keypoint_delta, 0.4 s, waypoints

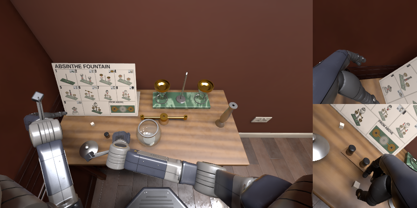R -175 687 245, -7 100 -2, -20 1 98, 17, tips 15 24 124, 15 69 125, 6 44 74, -10 40 66, -21 39 60. L -441 514 317, -9 70 70, 99 0 12, 96, tips 15 8 124, 24 -102 125, 6 -103 126, -10 -40 66, -22 -39 59. Base. Head 0 54. Camera 735, 0 81 59, 100 0 0

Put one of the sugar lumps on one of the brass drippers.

R498530499500500497500500507t500500500i500500500m501500500r500500499l500500500 L499500500507500500498501500t500500500i500500500m500500500r500500500l500500500 B500500500 E501500
